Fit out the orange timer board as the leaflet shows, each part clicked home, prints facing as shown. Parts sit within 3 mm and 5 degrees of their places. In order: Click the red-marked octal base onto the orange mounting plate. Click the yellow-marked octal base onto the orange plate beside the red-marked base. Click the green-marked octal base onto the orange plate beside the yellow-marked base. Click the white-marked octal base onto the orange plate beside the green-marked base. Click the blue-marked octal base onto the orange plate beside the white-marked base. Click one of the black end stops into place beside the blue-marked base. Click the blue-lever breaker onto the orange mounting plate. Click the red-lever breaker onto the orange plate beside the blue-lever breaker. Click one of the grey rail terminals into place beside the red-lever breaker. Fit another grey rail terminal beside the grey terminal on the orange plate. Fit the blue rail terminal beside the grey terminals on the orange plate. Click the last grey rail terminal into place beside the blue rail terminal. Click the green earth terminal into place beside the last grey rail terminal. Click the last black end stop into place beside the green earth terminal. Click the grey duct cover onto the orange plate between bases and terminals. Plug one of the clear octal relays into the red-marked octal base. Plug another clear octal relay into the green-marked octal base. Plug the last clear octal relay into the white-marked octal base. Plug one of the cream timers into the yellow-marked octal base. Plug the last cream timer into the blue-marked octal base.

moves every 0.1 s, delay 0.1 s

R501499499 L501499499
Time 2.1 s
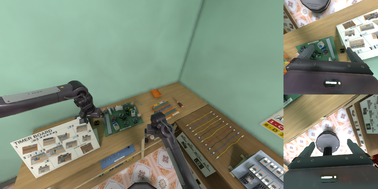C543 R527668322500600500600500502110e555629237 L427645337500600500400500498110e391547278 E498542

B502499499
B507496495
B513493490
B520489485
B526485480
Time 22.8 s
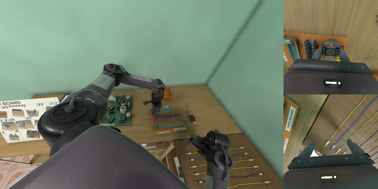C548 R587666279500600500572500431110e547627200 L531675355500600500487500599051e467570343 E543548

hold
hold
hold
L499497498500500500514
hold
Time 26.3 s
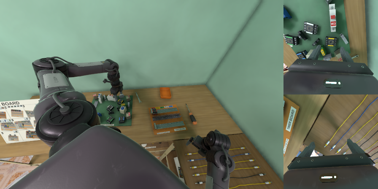C548 R587666279500600500572500431110e547627199 L456654380500600500536500593065e416554326 E543548

L499518499
L500529500
L500536500
L500532499e513505509
L500524498e512502508
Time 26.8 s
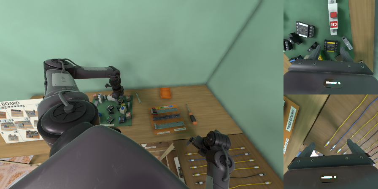C548 R587666279500600500572500431110e547627199 L456670380499600499536501593065e422557330 E543548

L500513499e508504505
L500507498e505504503
L500503498
hold
hold
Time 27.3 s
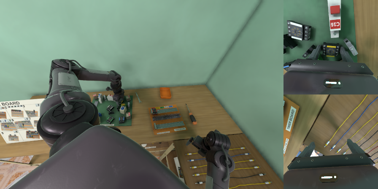C548 R587666279500600500572500431110e547627199 L456675381500600500536500593065e424558332 E543548

hold
hold
L500499499500500500460
L500499499500500500460
L500499499500500500460
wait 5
L500499498501500500460
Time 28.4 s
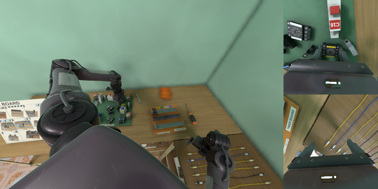C548 R587666279500600500572500431110e547627199 L456675381500600500536500593052e424558332 E543548

L500499498501500500490
L500499499500500500490
L500499499500500500490
hold
hold
hold
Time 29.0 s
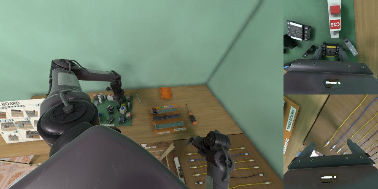C548 R587666279500600500572500431110e547627199 L456675381500600500536500593051e424558332 E543548

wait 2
L500486499
L500471499
L501457498
L503451497500502500500
L517459494499514500500
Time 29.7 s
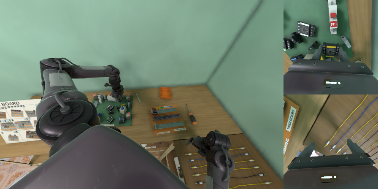C548 R587666279500600500572500431110e547627199 L457658380500600501537499593051e417555327 E543548

L532472490499527500500
L543486488500535500500
L548495486500537500500
L549499485500538501500
L549499485500537500500e528500519
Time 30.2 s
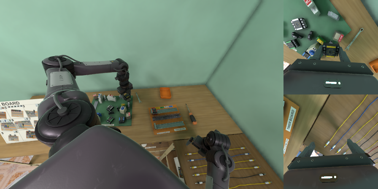C548 R587666279500600500572500431110e547627199 L482651373499600500588500547051e424555332 E543548

L548499485500537500500e530498518
L548498486500537499500
L548499486500537500500
L548499486500537500500
L548499486500537500500
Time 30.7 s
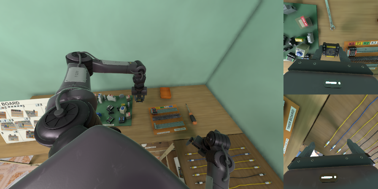C548 R587666279500600500572500431110e547627199 L505651367499600500599501485051e442555341 E543548

L548499485500538499500
L548499485500538499500
L548499485500537500500
L547503486501537500500e548498504
L545510487501537500500e548500500
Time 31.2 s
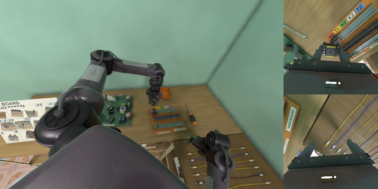C548 R587666279500600500572500431110e547627199 L534653359500600500558501419051e465554345 E543548

L536524489500537500500e544508497
L525535492500535499500e537513496
L512536495500526499500e523514495
L503528498500516499500
L499518499
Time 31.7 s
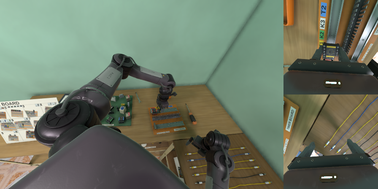C548 R586666279500600500572500431110e546627199 L543668356500600500515500401051e481560343 E543548

L498511499
L499504499501500500500
hold
L500499499
hold
hold
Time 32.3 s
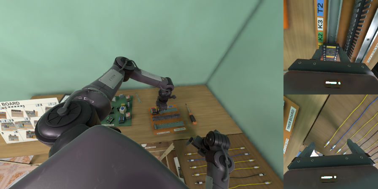C548 R587666279500600500572500431110e547627199 L543672356500600501514501401051e481562342 E543548

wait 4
L499499499
hold
hold
hold
L497500498
L495501498500501500500
L496503498
L498504498
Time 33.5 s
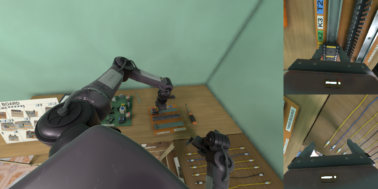C548 R587666279500600500572500431110e547627199 L541673356500600500513500401051e480562342 E543548

L499504499
L500504499
L500506499
L501507499
L501510499
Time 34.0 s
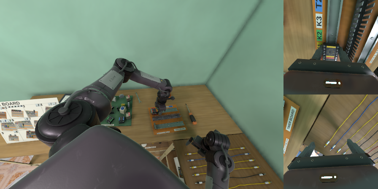C548 R587666279500600500572500431110e547627199 L542675356500600501513501401051e482564343 E543548

L500514499
L500514499
L500514500
hold
L500513500
L500505499
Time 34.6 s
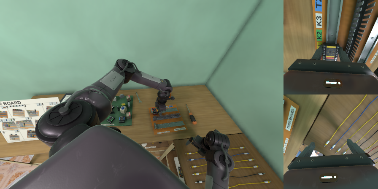C548 R587666280500600500572500431110e548627201 L542675357500600501513501401051e483564344 E543548

L500498499
L500496499
hold
hold
hold
